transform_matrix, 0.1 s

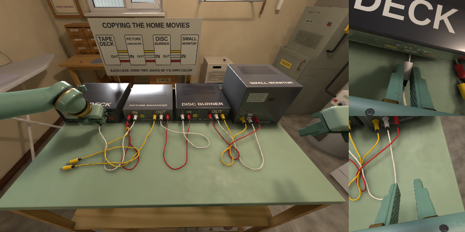R 427 -378 174, 45 -1 -89, 0 -100 1, 22. L 602 324 47, 44 0 -90, -1 -100 0, 11. Base. Head 0 41. Camera 179 0 452, 75 0 -66, 0 -100 0
right matrix: 0.895 0.002 0.446 0.427 0.007 -1.000 -0.011 -0.378 0.446 0.013 -0.895 0.174; gripper: 0.022
left matrix: 0.900 -0.005 0.437 0.602 -0.004 -1.000 -0.004 0.324 0.437 0.001 -0.900 0.047; gripper: 0.011
base: 0.000 0.000 0.000
head: 0.000 0.722

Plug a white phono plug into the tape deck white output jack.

right matrix: 0.895 0.002 0.447 0.427 0.007 -1.000 -0.011 -0.378 0.446 0.013 -0.895 0.174
left matrix: 0.897 -0.006 0.442 0.608 -0.005 -1.000 -0.003 0.324 0.442 0.001 -0.897 0.047; gripper: 0.000
